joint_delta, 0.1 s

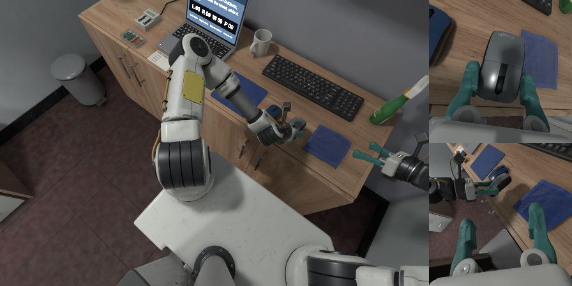R joints 57 43 39 115 -135 -51 -114, 447 -161 210, 23 83 -51, 86 -42 -30, 72. L joints 44 81 55 129 -165 55 -55, 456 45 77, 71 -23 -67, -6 -96 26, 53. Torso joints 712. Camera -11 38 791, 32 25 -91, 62 -78 0

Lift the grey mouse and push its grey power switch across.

R500502499500499501498500 L283341340478513515676491 T501
